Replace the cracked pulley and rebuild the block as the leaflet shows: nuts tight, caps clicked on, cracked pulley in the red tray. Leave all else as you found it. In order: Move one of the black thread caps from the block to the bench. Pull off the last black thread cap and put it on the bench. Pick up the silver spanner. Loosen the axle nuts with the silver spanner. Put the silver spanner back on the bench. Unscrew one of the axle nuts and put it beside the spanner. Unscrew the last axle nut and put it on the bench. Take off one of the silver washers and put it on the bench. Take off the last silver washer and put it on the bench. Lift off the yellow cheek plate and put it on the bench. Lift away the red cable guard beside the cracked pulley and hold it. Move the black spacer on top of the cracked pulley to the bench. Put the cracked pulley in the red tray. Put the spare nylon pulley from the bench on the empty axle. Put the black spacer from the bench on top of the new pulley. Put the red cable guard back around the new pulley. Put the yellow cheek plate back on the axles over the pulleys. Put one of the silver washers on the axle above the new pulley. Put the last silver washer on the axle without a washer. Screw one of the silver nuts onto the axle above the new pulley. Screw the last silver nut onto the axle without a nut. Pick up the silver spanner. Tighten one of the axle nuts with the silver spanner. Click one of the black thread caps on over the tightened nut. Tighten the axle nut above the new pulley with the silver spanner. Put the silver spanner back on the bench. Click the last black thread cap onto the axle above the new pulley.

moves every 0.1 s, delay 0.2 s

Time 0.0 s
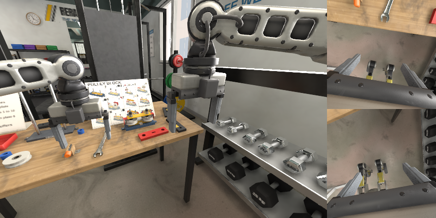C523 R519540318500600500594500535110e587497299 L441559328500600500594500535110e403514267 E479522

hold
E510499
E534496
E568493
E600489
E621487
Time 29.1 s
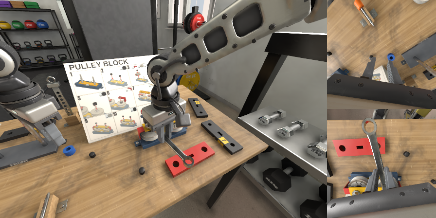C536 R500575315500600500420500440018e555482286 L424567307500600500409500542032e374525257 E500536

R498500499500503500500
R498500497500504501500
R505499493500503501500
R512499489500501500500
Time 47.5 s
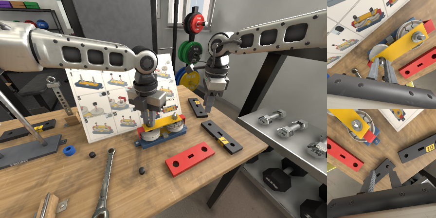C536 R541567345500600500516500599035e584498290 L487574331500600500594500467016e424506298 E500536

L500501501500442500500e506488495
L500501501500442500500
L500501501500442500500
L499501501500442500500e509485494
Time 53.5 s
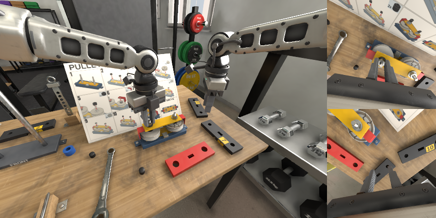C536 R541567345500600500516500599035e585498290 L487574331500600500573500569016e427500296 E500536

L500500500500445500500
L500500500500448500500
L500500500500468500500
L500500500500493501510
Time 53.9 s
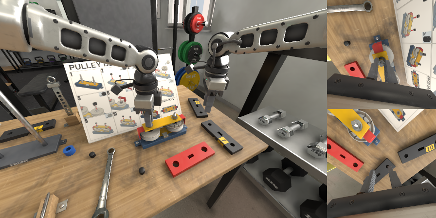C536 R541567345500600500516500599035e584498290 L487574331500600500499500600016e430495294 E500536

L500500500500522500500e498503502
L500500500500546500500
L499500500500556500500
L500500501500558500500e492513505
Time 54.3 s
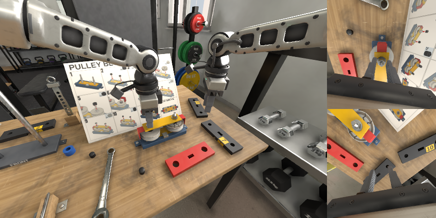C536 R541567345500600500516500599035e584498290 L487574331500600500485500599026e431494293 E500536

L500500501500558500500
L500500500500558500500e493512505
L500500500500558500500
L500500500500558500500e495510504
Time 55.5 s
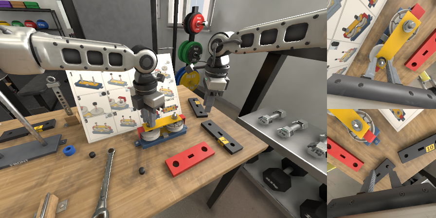C536 R541567345500600500516500599035e585498290 L487574331501600500555500416026e422510300 E500536

L500500500500558500500
L501499499500558500500e499505501
L500500500500557500500
L500500500500557500500
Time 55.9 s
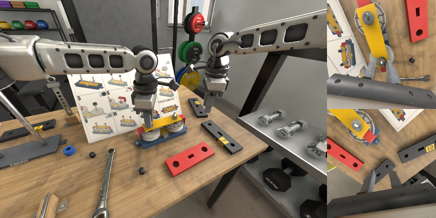C536 R541567345500600500516500599035e584498290 L487574331500600499471499404026e422513300 E500536

L499501500500558500500e499508502
L500501500500558500500
L500500500500558500500e499505501
L500500500500554500500
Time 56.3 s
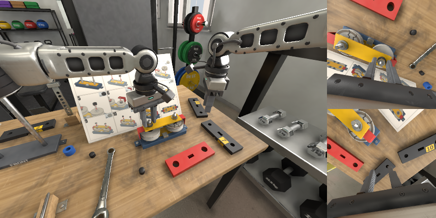C536 R541567345500600500516500599035e585498290 L487574331500600499413500450026e421516301 E500536

L500500500500534500500
L500500500
hold
hold
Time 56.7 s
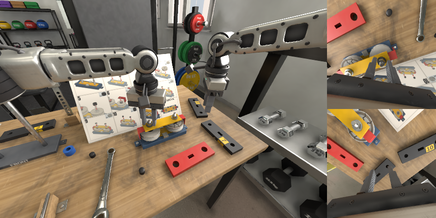C536 R541567345500600500516500599035e584498290 L487574331500600500402500520026e421519302 E500536

L500500500501477500474e500495499
L500500500501453500500
L500500500500444500500e500493498
L500500500500444499500
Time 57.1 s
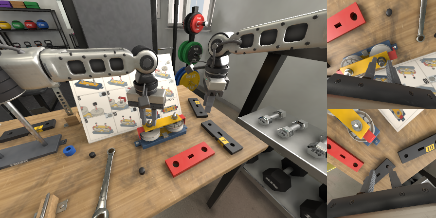C536 R541567345500600500516500599035e584498290 L487574331500600500400500508018e421518301 E500536

L500500500500444500500
L500500500500444500500e501492498
L500500500500444500500
L500500500500444500500e500491497
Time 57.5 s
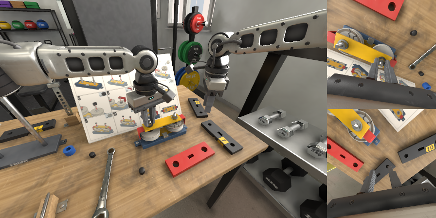C536 R541567345500600500516500599035e584498290 L487574331500600500427500431016e422516301 E500536

L500500500500444500500
L500500500500444500500
L500500500500444500500e501491497
L500500500500444500500
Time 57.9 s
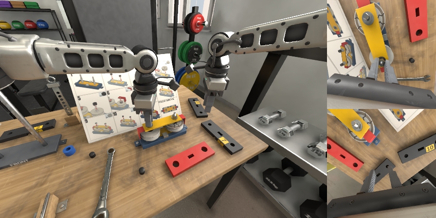C536 R541567345500600500516500599035e584498290 L487574331500600500514500401016e422511300 E500536

L500500500500444500500e503490497
L500500500500444500500
L500500500501444500500
L500500500501444500500e504489497
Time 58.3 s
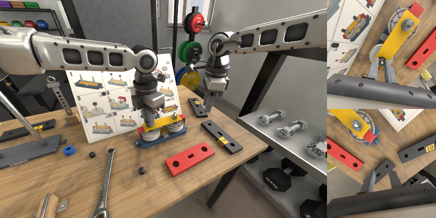C536 R541567345500600500516500599035e585498290 L487574331500600500577500436016e423508299 E500536

L500500500500444500500
L500500500500444500500e506488496
L500500500500444500500
L500500500500444500500e506488495
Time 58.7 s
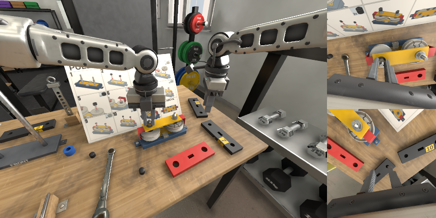C536 R541567346500600500516500599035e584498290 L487574331500600500599500515016e424504298 E500536

L500500500500444500500
L500500500500444500500e507487495
L500500500500444500500
L500500500500448500500
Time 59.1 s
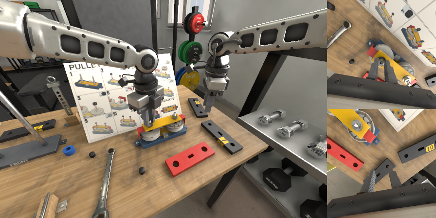C536 R541567345500600500516500599035e584498290 L487573331500600500555500584016e427499296 E500536

L499500500500468500500e506492496
L499500500500493500510
L500500500500522500500
L500500500500546500500
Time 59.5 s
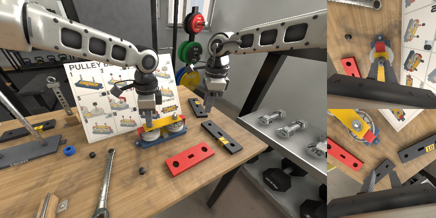C536 R541567345500600500516500599035e584498290 L487574331500600500488500599016e430494294 E500536

L500500501500556500500e492512505
L500500501500558500500
L500500500500558500500
L500500500500558500500e494511504
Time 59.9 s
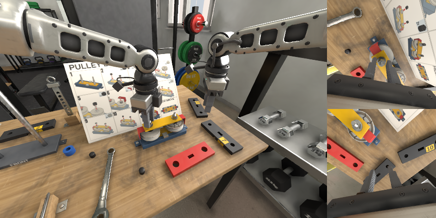C536 R541567345500600500516500599035e585498290 L487573331500600500542500591026e428498295 E500536

L500500500500558500500
L500500500500558500500
L500501500500558500500e496510504
L500500500500558500500
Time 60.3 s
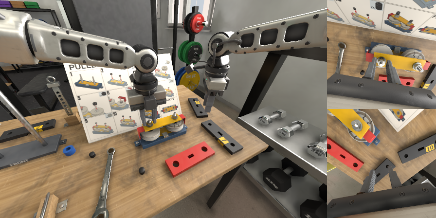C536 R541567345500600500516500599035e584498290 L487573331500600500599500515026e424505298 E500536

L500499500500557500500
L500501500500557500500e498508502
L500500500500558501500
L501500500500558501500
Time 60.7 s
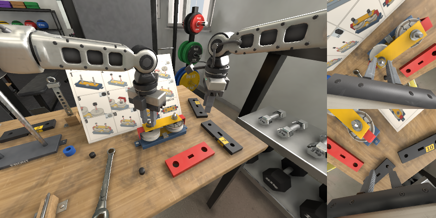C536 R541567345500600500516500599035e585498290 L487574331501600500582499443026e423509299 E500536

L500500500500558500500e498508502
L500500500500558500500
L500500500500558500500
L500501500500558500500e498508502
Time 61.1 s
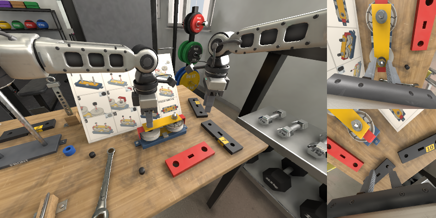C536 R541567345500600500516500599035e585498290 L487573331500600500509500400026e422512300 E500536

L500500500500558500500
L500500500500558500500e499505501
L500501500500557500500
L500500500500557500500
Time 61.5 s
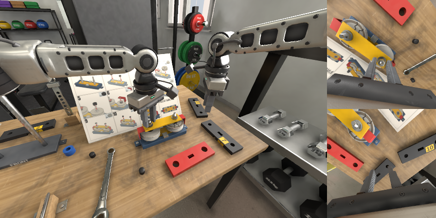C536 R541567346500600500516500599035e584498290 L487573331500600500422500438026e422516301 E500536

L500500500500558500500e499505501
L500500500500554500500
L500500500500534500500
L500500500500508500474
